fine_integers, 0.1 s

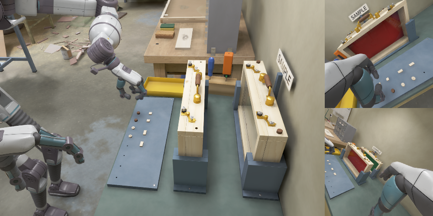R 620 -515 347, 25 15 -96, 84 46 29, 119, tips 21 -14 152, 30 130 154, 6 130 155. L 643 57 120, -1 0 -100, -100 0 1, 8, tips 24 -38 133, 26 -78 135, 9 -54 93. Base. Camera 954 -828 783, -16 77 -62, 99 15 -6
61983,-51538,34745,15079,25614,3928,11900,2131,-1358,15191,2994,12959,15360,575,13026,15451,64300,5693,12041,22135,-22225,-80,765,2422,-3816,13300,2631,-7825,13503,871,-5418,9287,0,0,0

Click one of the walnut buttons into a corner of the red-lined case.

61998,-51570,34668,15084,25623,3922,11900,2124,-1353,15192,2996,12954,15362,572,13022,15453,64270,6329,6840,22142,-22237,-28,801,2424,-3810,13300,2627,-7841,13512,868,-5484,9278,-1,-1,-1
